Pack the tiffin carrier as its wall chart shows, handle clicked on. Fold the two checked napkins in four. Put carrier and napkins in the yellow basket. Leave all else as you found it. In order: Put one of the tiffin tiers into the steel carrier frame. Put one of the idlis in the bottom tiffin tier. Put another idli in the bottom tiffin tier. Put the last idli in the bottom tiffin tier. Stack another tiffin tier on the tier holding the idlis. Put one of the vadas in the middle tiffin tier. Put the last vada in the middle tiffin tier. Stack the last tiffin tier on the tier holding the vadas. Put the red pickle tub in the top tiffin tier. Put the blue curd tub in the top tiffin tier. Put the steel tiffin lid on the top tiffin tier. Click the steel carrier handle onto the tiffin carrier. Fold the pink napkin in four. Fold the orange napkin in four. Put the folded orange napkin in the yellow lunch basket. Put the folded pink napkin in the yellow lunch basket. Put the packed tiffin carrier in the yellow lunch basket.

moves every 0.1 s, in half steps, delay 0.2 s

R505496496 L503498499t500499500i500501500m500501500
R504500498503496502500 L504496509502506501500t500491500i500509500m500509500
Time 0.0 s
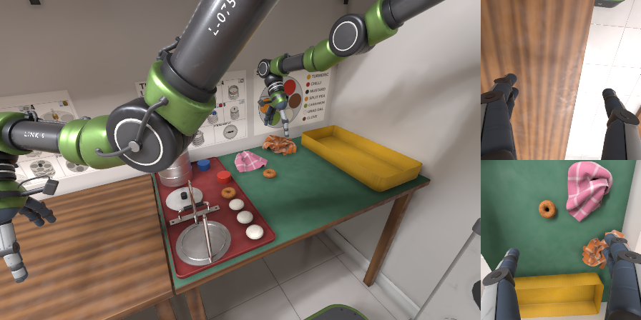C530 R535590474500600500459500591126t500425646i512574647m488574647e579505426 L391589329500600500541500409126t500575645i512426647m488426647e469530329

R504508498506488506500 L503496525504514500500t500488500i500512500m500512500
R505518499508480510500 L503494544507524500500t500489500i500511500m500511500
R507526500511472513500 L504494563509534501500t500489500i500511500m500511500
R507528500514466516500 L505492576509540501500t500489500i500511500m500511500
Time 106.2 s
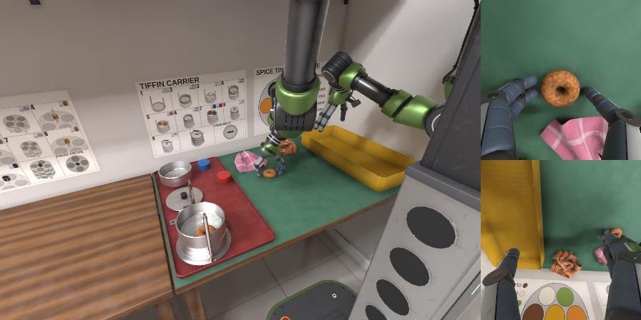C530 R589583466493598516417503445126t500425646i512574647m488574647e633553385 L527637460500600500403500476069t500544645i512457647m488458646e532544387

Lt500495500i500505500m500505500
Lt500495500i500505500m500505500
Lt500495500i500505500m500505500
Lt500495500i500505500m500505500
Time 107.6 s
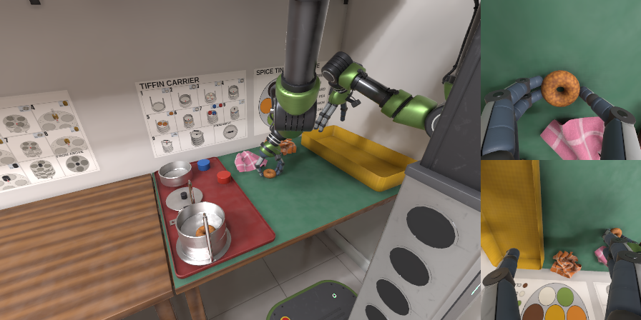C530 R589583466493598516417503445126t500425646i512574647m488574647e633553385 L527637460500600500403500476052t500535645i512465647m488466646e532544387

L496476491
L493454481
L479438457500494500500
L467434435500488500500
L455440416500482500500
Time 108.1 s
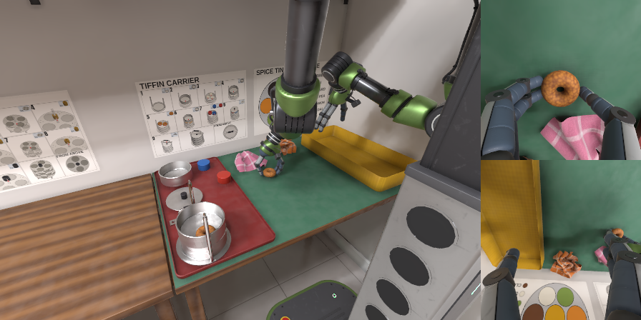C530 R589583467493598516417503445126t500425646i512574647m488574647e633553385 L527634459500600500403500476052t500535645i512465647m488466646e532545384

L450448406500478500500
L446456401500476500500
L444460400500476500500
L444460400499476502500
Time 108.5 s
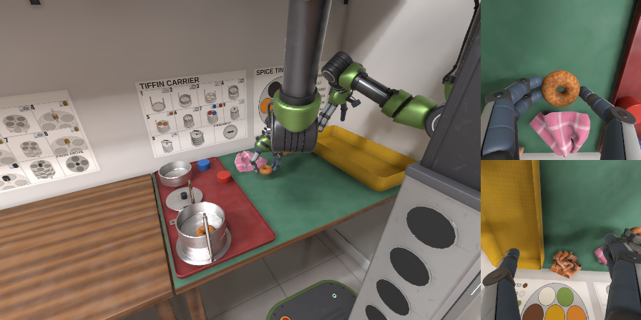C530 R589583466493598516417503445126t500425646i512574647m488574647e633553385 L520624448500600501405500468052t500535645i512465647m488466646e528550369

L445460398497476501500
L445458398497476501500
L445460398500476500500
L444462400500476500500
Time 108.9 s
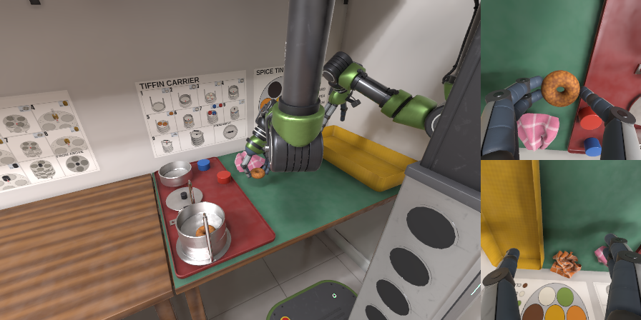C530 R589583466493598516417503445126t500425646i512574647m488574647e632553385 L511618431500600501411500455052t500535645i512465647m488466646e526553353

L444466400499476502500
L438472401499476502500
L436478402499476502500
L433484403500476500500
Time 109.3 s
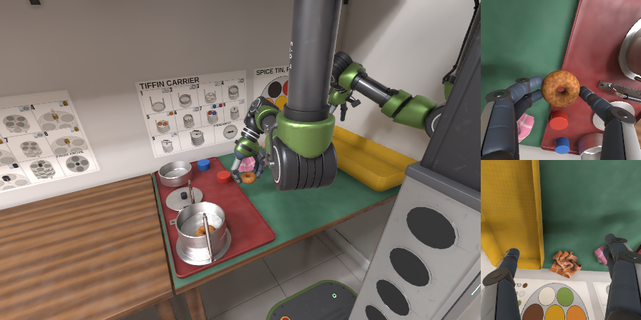C530 R589583466493598516417503445126t500425646i512574647m488574647e632553385 L502611415500600501418501443052t500535645i512465647m488466646e527553339

L431488402499476502500
L430490403499476502500
L430490403499478502500
L427492413499492502500
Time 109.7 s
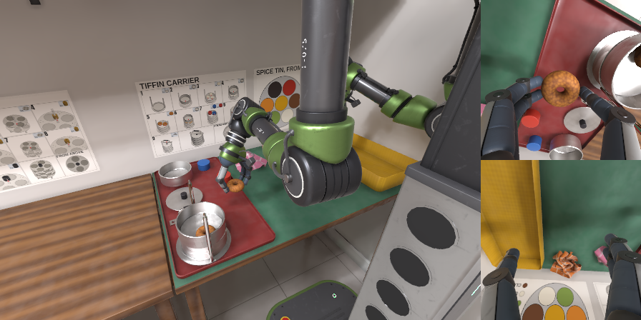C530 R589583466493598516417503445126t500425646i512574647m488574647e632553385 L490608399501600501426501432052t500535645i512465647m488466646e532551329

L425496424499508502500
L422500436499524502500
L423502446499534502500
L434502458499534502500
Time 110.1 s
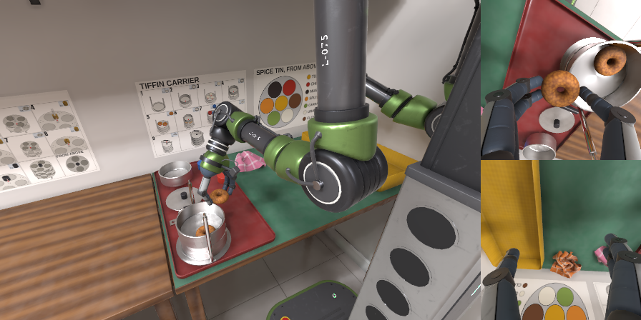C530 R589583466493598516417503445126t500425646i512574647m488574647e632553385 L478607384501600501431501428052t500535645i512465647m488466646e540550327

L451502470499528502500
L471500482499518502500
L486500492
hold
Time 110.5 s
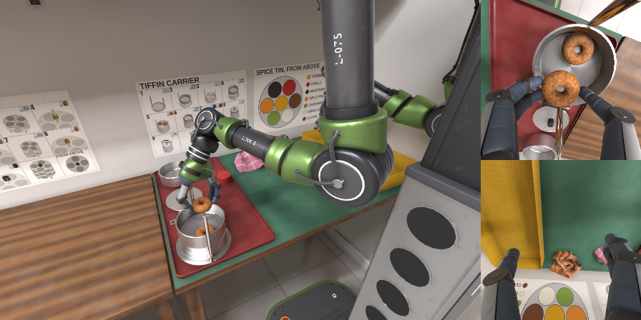C530 R589583466493598516417503445126t500425646i512574647m488574647e632553385 L467607377501600500420501441052t500535645i512465647m488466646e545550330

hold
hold
hold
hold
hold
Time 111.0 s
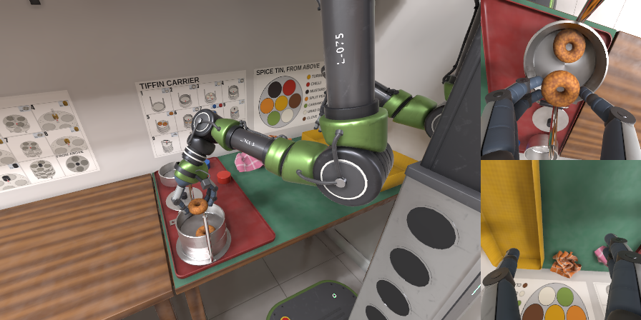C530 R589583466493598516417503445126t500425646i512574647m488574647e632553385 L465608376500600500417500444052t500535645i512465647m488466646e546550330

L503500499
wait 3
L498508499500506500500
L497520498500510500500
L495536497500516500500
L493544496502518501500
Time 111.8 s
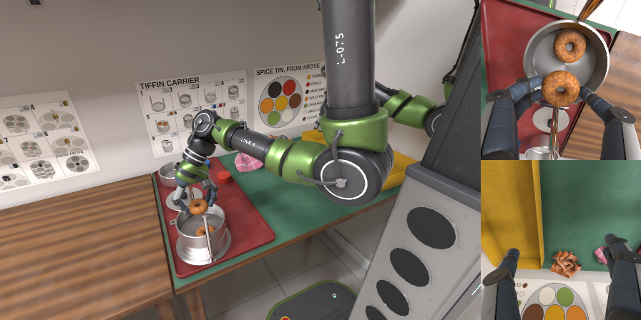C530 R589583466493598516417503445126t500425646i512574647m488574647e632553385 L465608376500600500416500445052t500535645i512465647m488466646e546550330

L493540496502516501500
L495530497502512501500
L498518499
hold
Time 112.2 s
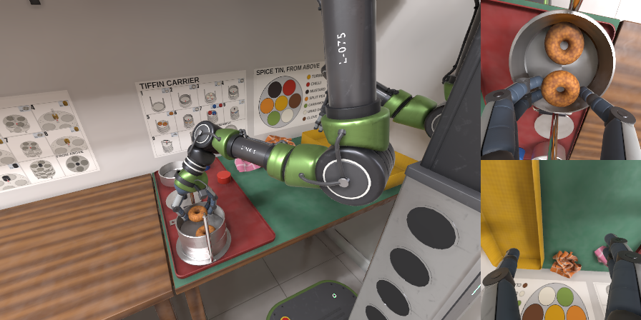C530 R589583466493598516417503445126t500425646i512574647m488574647e632553385 L464615375500600500412500453052t500535645i512465647m488466646e546549330

L501502498
hold
hold
hold
Lt500497500i500503500
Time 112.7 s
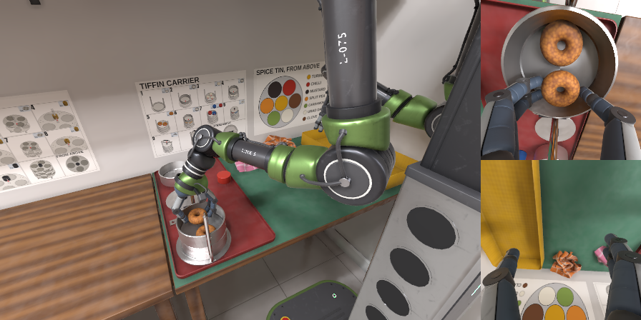C530 R589583466493598516417503445126t500425646i512574647m488574647e632553385 L464617375500600500411500455052t500535645i512465647m488466646e547549330

Lt500499500i500501500m500501500
Lt500501500i500499500m500499500
Lt500502500i500498500m500498500
Lt500503500i500496500m500496500
Lt500503500
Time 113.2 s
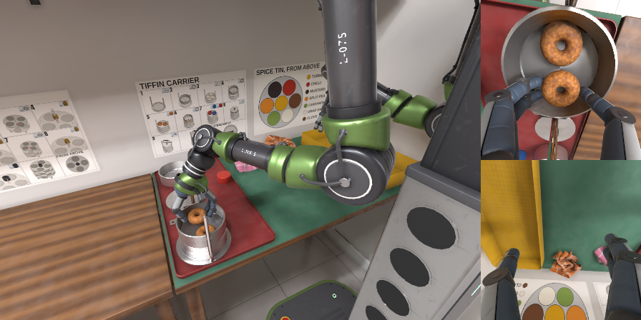C530 R589583466493598516417503445126t500425646i512574647m488574647e632553385 L464617375500600500411500455054t500536645i512464647m488466646e547549330

Li500498500m500497500
hold
hold
hold
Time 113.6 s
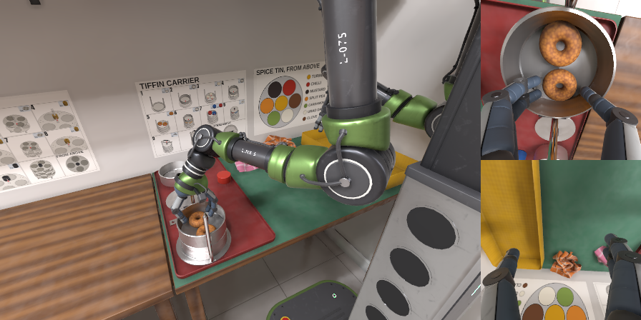C530 R589583466493598516417503445126t500425646i512574647m488574647e632553385 L464617375500600501411500455060t500539645i512461647m488462646e547549330

Lt500501500m500499500
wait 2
L501488498500498500500
L503474499500494500500
L509458501500486500500
L512450503500480500500
L513454506500478500500
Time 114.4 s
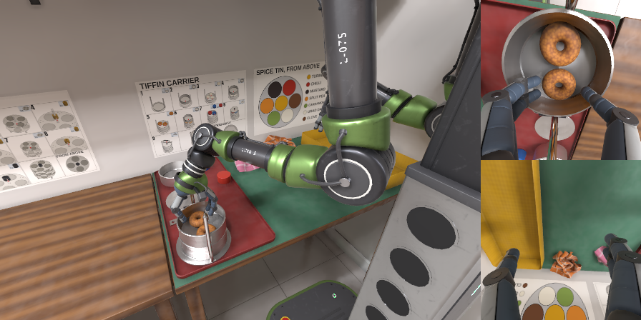C530 R589583466493598516417503445126t500425646i512574647m488574647e632553385 L464615375500600500411500454061t500540645i512461647m488462646e547549330

L511464505500480500500
hold
L504490500
hold
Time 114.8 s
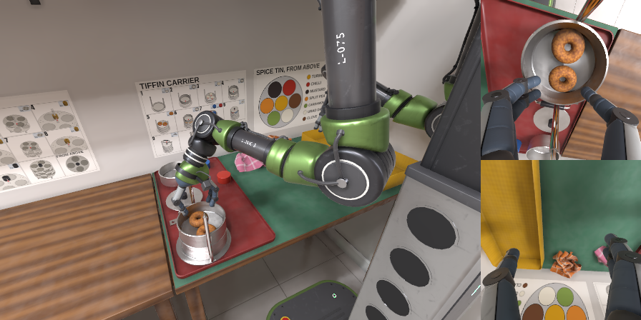C530 R589583466493598516417503445126t500425646i512574647m488574647e632553385 L466608376500600501417500444061t500540645i512461647m488462646e546549330

hold
hold
L518498509500490500500t500504500i500496500m500495500
L535498519500482500500
L556496534500470500500m500496500
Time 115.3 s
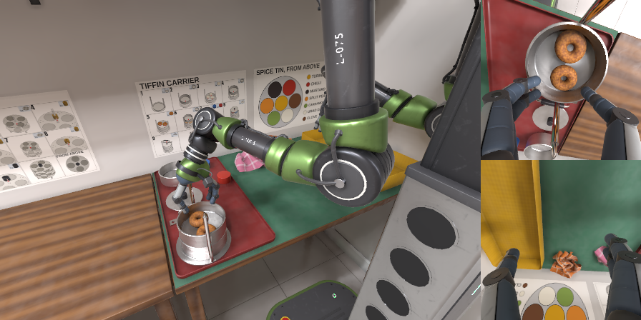C530 R589583466493598516417503445126t500425646i512574647m488574647e632553385 L466607376500600500419500442061t500540645i512461647m488462646e545550330

L567496548500466500500
L567496571500474500500
L557496591500488500500
L540496611501504498500
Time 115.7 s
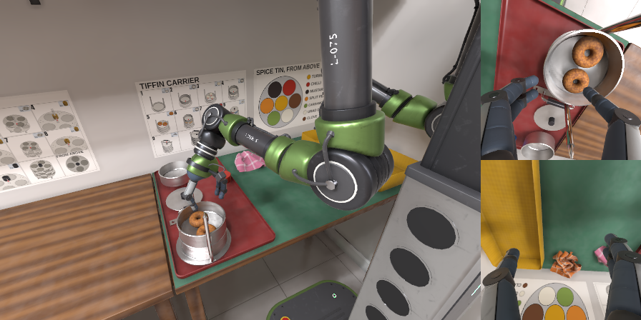C530 R589583466493598516417503445126t500425646i512574647m488574647e632553385 L473606381499600500427500431069t500543645i512458647m488457646e542550327

L523498620501516498500
L500498615499526497500
L479500600501534498500
L458500584500540500500
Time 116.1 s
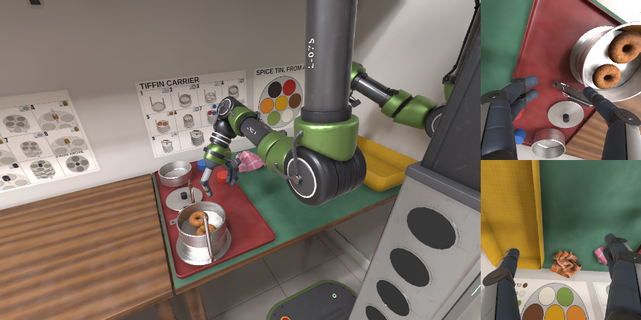C530 R589583466493598516417503445126t500425646i512574647m488574647e632553385 L481606398499600500429499430069t500543645i512458647m488457646e533552333

L446502573500544500500
L436502566500546500500
L433502564502546501500
L428502564502546501500
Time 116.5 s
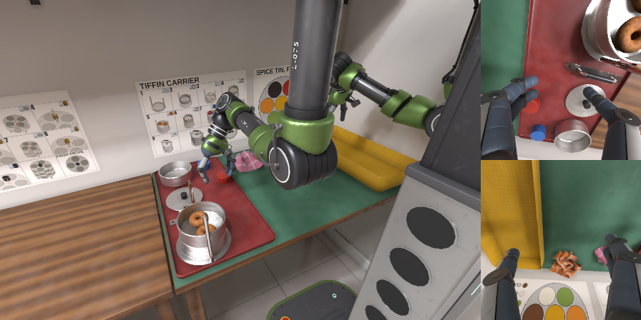C530 R589583466493598516417503445126t500425646i512574647m488574647e632553385 L476606414500600500416499446069t500543645i512458647m488457646e527553345

L429502562502544501500
L429502562502544501500
L431502563502544501500
L429504562502546501500
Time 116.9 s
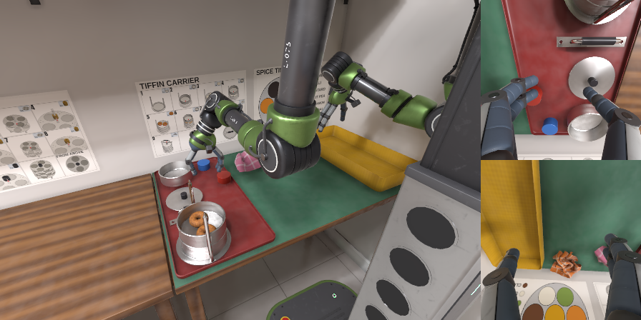C530 R589583466493598516417503445126t500425646i512574647m488574647e632553385 L464607424500600500405500470069t500543645i512458647m488457646e522553354

L429506562502546501500
L430508560502546501500
L431510559502544501500
L433514555502544501500
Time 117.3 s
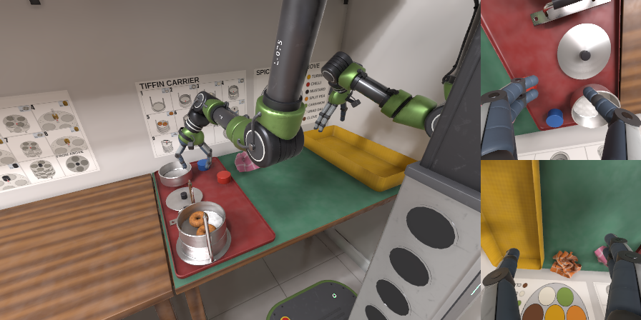C530 R589583466493598516417503445126t500425646i512574647m488574647e633553385 L452608435500600500400500496069t500543645i512458647m488457646e516551363

L432518554502544501500
L433522553502546501500
L433522553501546503500
L433522553502546501500
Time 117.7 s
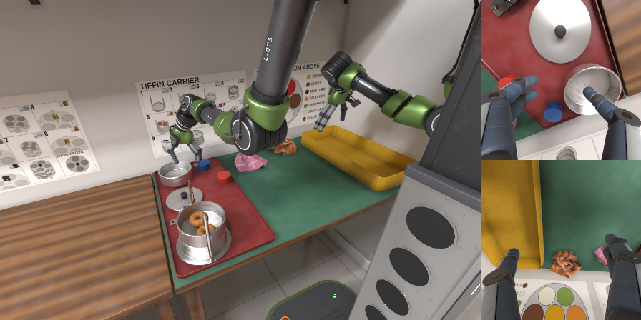C530 R589583466493598516417503445126t500425646i512574647m488574647e633553385 L441611445500600500402500521069t500544645i512458647m488457646e508548371

L435522549502544501500
L444518541502536501500
L461512530502526501500
L478506517
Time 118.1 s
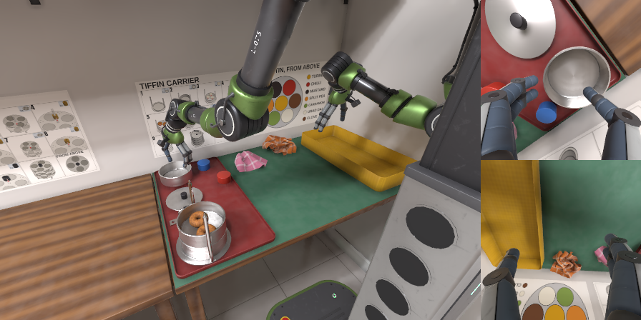C530 R589583466493598516417503445126t500425646i512574647m488574647e633553385 L429615454500600500411500546069t500544645i512458647m488457646e499542380

hold
hold
hold
hold
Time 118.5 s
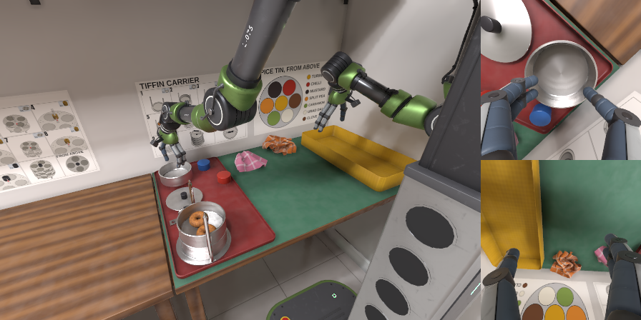C530 R588583466493598516417503445126t500425646i512574647m488574647e633553385 L424617458500600500417500556069t500544645i512458647m488457646e493538385

hold
L501498498500502500500
L501504498
L501516498
L501532498
